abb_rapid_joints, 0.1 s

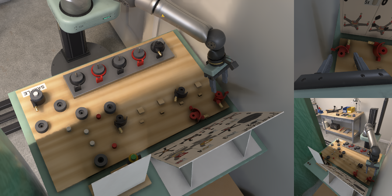R joints -17 63 23 38 -28 58 20, 777 322 890, 39 11 -91, 24 -97 -2, 59. Torso joints 422. Camera 1214 -358 1988, -41 30 -86, 49 87 7
MoveAbsJ [-17.3,63.2,22.9,37.9,-27.6,58.3,20.3], vmax, fine, tool0;
g_MoveTo 59.3;
Set_torso [422.3];

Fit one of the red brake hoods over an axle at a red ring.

MoveAbsJ [-17.7,65.2,22.5,37.3,-28.6,55.4,18.4], vmax, fine, tool0;
